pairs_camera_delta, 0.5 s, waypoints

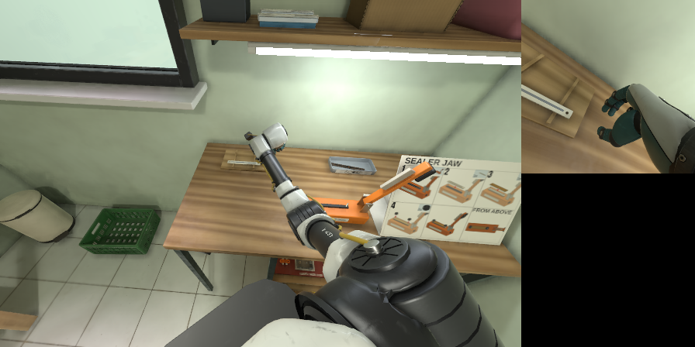R 54 -84 862, 1 66 75, 13 -75 65, 27, tips 15 26 125, 24 67 125, 6 68 125, -10 40 66, -22 39 59. Base. Head -34 45. Camera 1449, 2 -68 -73

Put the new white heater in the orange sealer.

position x=-135 y=+4 z=+14 rotation rx=+0.6 ry=-3.5 rz=-1.7 grip=+1 thumb thumb_x=+0 thumb_y=+0 thumb_z=+0 index index_x=+0 index_y=+0 index_z=+0 middle middle_x=+0 middle_y=+0 middle_z=+0 ring ring_x=+0 ring_y=+0 ring_z=+0 little little_x=+0 little_y=+0 little_z=+0 | base forward=+0 left=+0 turn_left=+0.0 | head pan=+0.1 tilt=+0.1
